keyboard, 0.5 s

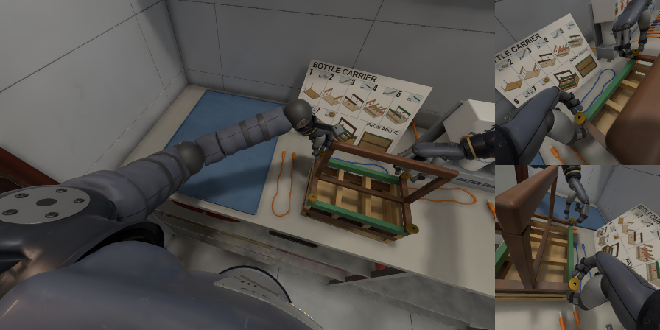R 501 507 319, -19 96 -21, -74 0 67, 30, tips 15 24 125, 24 69 125, 7 69 126, -10 41 65, -21 39 59. L 250 505 407, 19 96 -20, -72 0 -69, 31, tips 15 -24 125, 24 -69 125, 7 -70 126, -10 -41 63, -22 -39 59. Base. Head 25 55. Camera 643, 0 82 57, 100 0 0

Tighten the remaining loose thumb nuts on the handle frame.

R> q1 x1 L> r1 q1 ring 0 0 2
